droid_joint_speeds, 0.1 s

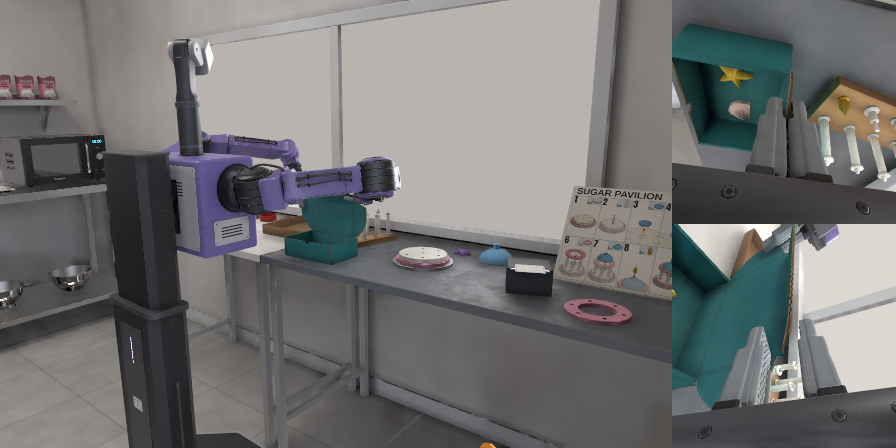R joints 103 58 69 99 6 -36 25, 583 -99 236, 31 92 -24, 31 14 94, 26. L joints 111 33 62 69 -25 -84 -37, 621 165 165, 2 -36 -93, 100 5 0, 6. Torso joints 703. Base. Camera -740 -1252 505, 72 66 -21, 67 -74 -2

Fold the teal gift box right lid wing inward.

[0.02, -0.33, 0.13, -0.72, -0.02, -1.30, -0.40, 0.72, 0.01, 0.01, 0.00, 0.02, -0.01, 0.01, 0.01, 0.96, 0.000, 0.000, 0.000, 0.00]
